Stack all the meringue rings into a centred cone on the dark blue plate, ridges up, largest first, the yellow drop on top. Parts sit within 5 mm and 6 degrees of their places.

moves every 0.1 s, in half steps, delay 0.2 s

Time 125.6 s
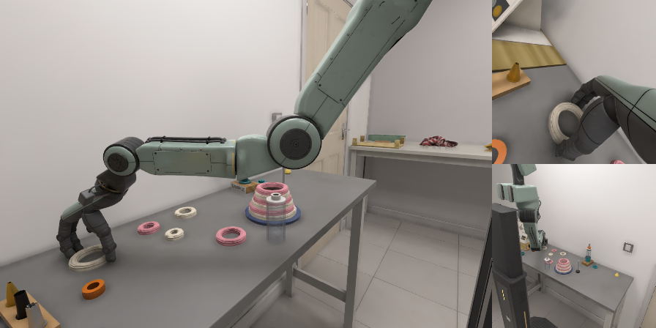C513 R407579368499600500403499523088t520500649i531607650m508606650r487548580e524516364

Ri500497500
Rt500499500i500496500
hold
Ri500501500
Rt500505501i500500499m500498500r500500499
Rt500507501i500499500m500497500r500500496
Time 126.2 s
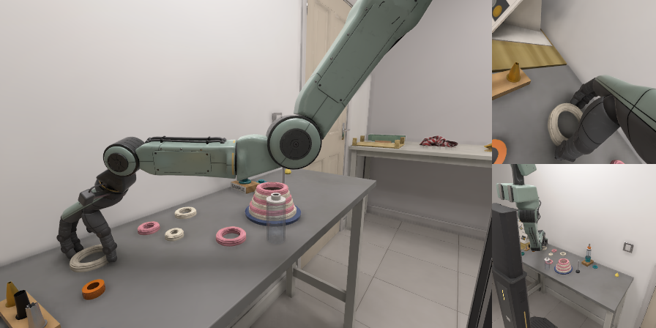C513 R407579368499600500403499523088t519498649i531603650m508607650r487548580e524516365

hold
Ri500497500m500498499r500500496
Ri500496500r500500497
Rm500498500r500500497
Rr500501497
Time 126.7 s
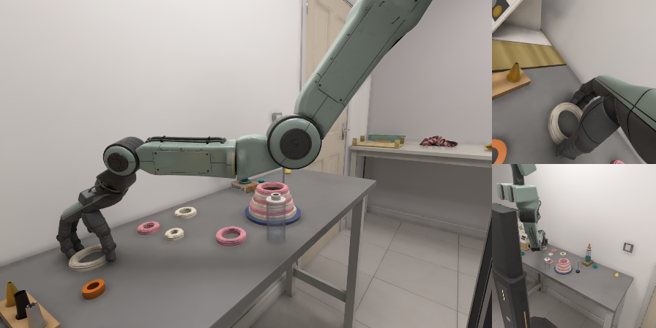C513 R407579368499600500403499523084t519501649i531604650m508604650r487549575e524516365

hold
Rt501504500r500501498
R502498501
R502496501t501505500i499496500r500501499
R500496500t500505500m500498500
R500494500i499496500m500497500
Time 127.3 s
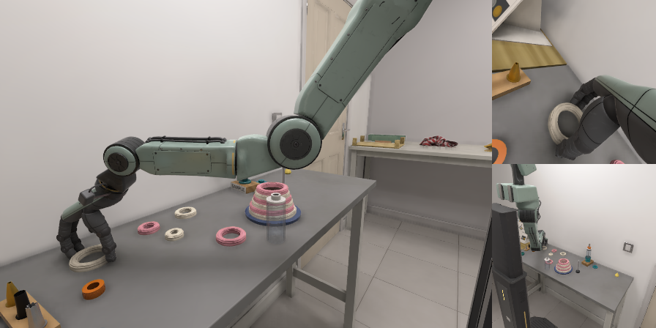C513 R407578368499600500403499523083t520501649i531603650m508603650r487550571e524516365

R500492500t500505500i500495500
R500492500i500495500m500497500
R500490500501500498500t500505500i500495500m500497500
R502484501t500505500i500495500m500497500
R506480502t500506500i500496500m500496499
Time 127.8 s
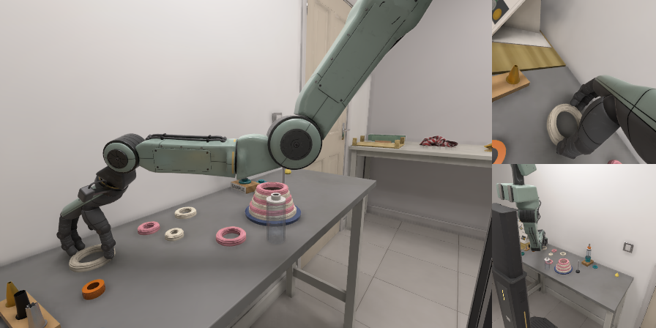C513 R407577368499600500403499523076t520505649i530599650m508600650r487551571e524516365

R513476506t500507500i500496500m500495499r500500499
R521474512500498500500t500499500i500499500m500499500r500498509
R516484508t500501500i500497500m500497501
R506494502t500504500i500495500m500496501
R500500500t500504500m500495500
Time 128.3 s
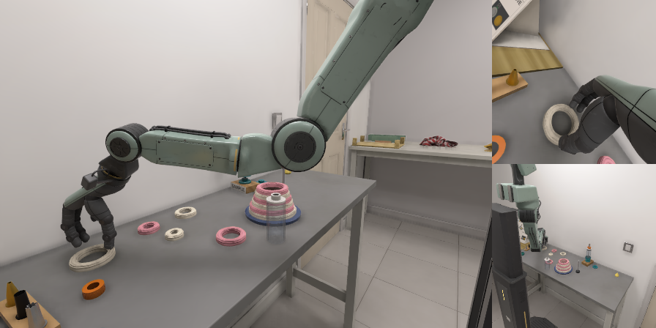C513 R409572369499600500403499523062t520513649i530593650m508595649r487550570e527518365

Rt500505500i500495500m500495500
Rt500505500i500495500m500495500
Rt500505500i500495500m500495500
Rt500505500i500495500m500495500
Rt500502500i500507500m500505500
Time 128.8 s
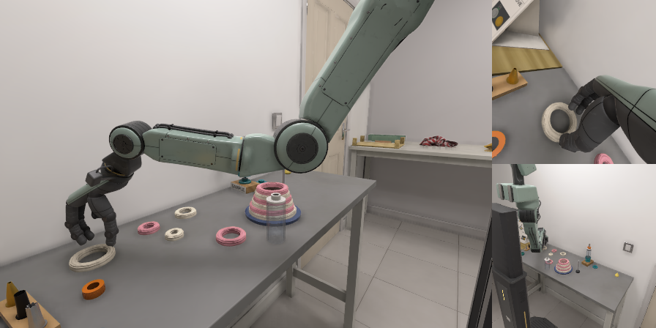C513 R411570370499600501402499522050t520518649i530586650m508588650r487549579e527518365

Rt500497500i500512500m500510500
Rt500493500i500514500m500513500
Rt500490500i500512500m500511500
Rt500489500i500511500m500511500
Rt500489500i500511500m500511500
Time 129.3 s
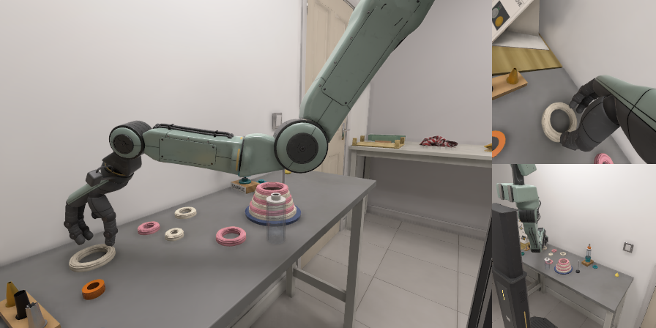C513 R411570370499600501402499522057t520518649i530594650m508595650r487549579e527518365

Rt500489500i500511500m500511500
Rt500489500i500511500m500510500
Rt500489500i500510500m500510500
Ri500507500
hold
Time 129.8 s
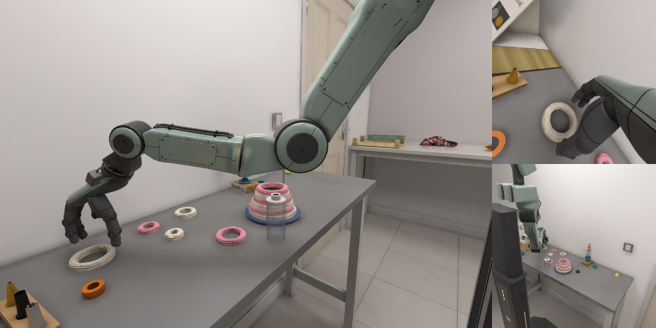C513 R411570370499600501402499522093t520501649i530612650m508612650r487549579e527518365

hold
hold
hold
R498490499500502500500
R497482497500504500500
R491486495500508500500
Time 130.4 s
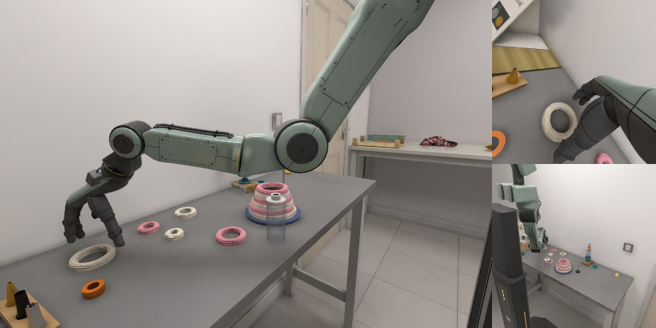C513 R411570370499600501403499522107t520493649i531619650m508619650r487549579e527518365

R486496491500512500500
R486506491500512500500
R491514495500508500500
R497522497500504500500
R498524499
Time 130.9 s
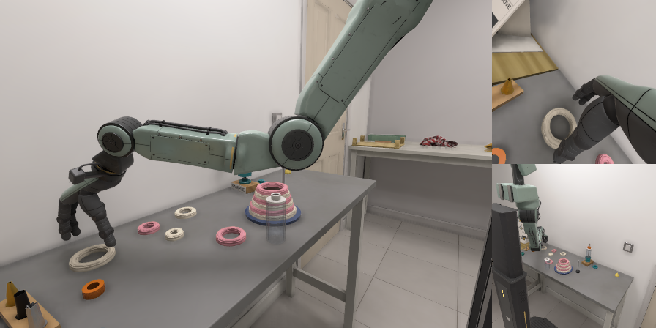C513 R408569369499600500405499531107t520493649i531619650m508619650r487549579e525516364

R500516500
hold
hold
hold
R501512498
R501524498
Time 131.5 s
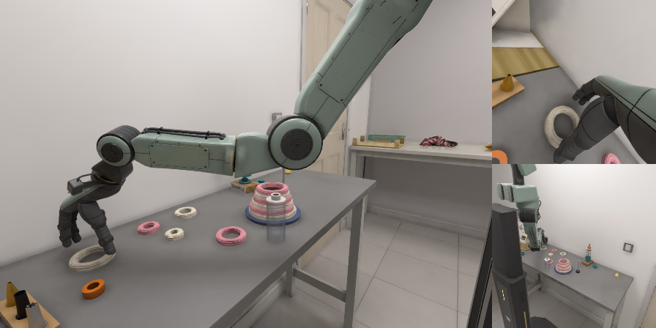C513 R407573368499600500405499532107t520493649i531619650m508619650r487549579e524516363

R502526501
R500522500
R500514500
R500508500
hold
